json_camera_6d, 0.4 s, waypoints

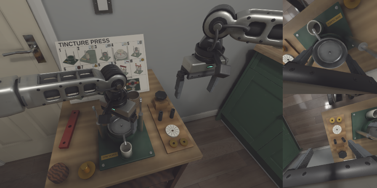R 174 -10 450, 0 73 68, -97 17 -19, 110. L -76 111 513, 0 74 68, -87 -32 36, 99. Base. Camera 1316, 0 -73 -68
{"right": {"position": [0.174, -0.010, 0.450], "rotation": [0.258, 0.656, -0.709, -0.966, 0.175, -0.190], "gripper": 0.110}, "left": {"position": [-0.076, 0.111, 0.513], "rotation": [-0.484, 0.592, -0.644, -0.875, -0.324, 0.360], "gripper": 0.099}, "base": [0.000, 0.000, 0.000]}

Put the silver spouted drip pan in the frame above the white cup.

{"right": {"position": [0.174, -0.010, 0.450], "rotation": [0.258, 0.657, -0.709, -0.966, 0.175, -0.190], "gripper": 0.110}, "left": {"position": [-0.076, 0.111, 0.513], "rotation": [-0.496, 0.591, -0.636, -0.868, -0.333, 0.368], "gripper": 0.110}, "base": [-0.001, 0.000, 0.000]}
